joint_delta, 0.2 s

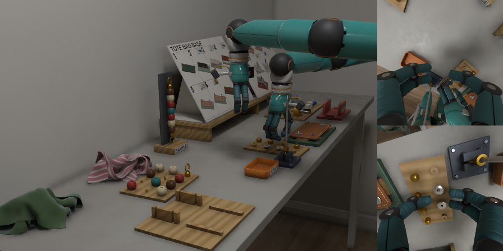R joints 94 11 -64 63 74 -93 -1, 497 100 50, 0 1 -100, 35 94 1, 29, tips 0 -23 129, 12 23 131, -12 22 131. L joints 103 51 -78 66 -82 90 -31, 602 202 156, 0 0 -100, 36 -93 0, 30, tips 0 24 130, 12 -23 131, -12 -23 131. Torso joints 455. Base. Camera 273 1489 484, 34 -90 -27, -94 -35 -3

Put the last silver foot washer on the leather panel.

R484500493503490512499501t500500500i500500500m500500500 L500500500500500500500501t500500500i500500500m500500500 B500500500
